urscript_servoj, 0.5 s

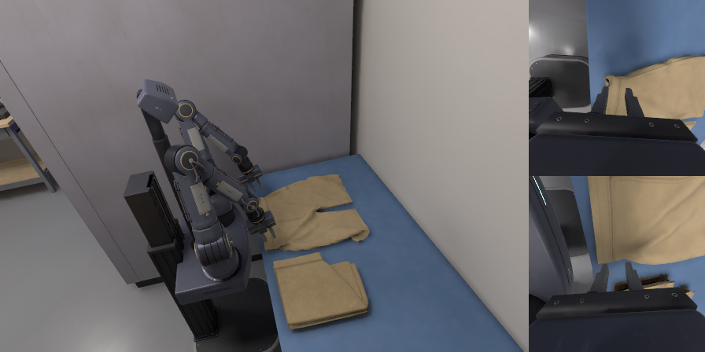R joints -95 37 -60 142 20 20 -70, 269 -68 84, 24 0 -97, 97 -1 24, 30. L joints -45 -9 -60 147 -54 29 118, 270 282 84, 24 0 -97, 97 0 24, 30. Torso joints 484. Base. Camera 234 -966 1049, 5 81 -58, 98 -17 -14
servoj([-1.6582, 0.6438, -1.0386, 2.4769, 0.3440, 0.3574, -1.2218]) # right
rq_move(186) # right
servoj([-0.7926, -0.1625, -1.0481, 2.5626, -0.9383, 0.5000, 2.0537]) # left
rq_move(186) # left
set_torso([0.484])
set_base([0.000, 0.000, 0.0000])

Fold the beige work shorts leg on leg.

servoj([-1.6375, 0.6713, -1.0714, 2.4363, 0.4014, 0.4312, -1.1181]) # right
rq_move(172) # right
servoj([-0.9251, -0.0119, -0.9955, 2.4544, -0.7421, 0.5061, 1.8961]) # left
rq_move(170) # left
set_base([0.000, 0.000, -0.0004])
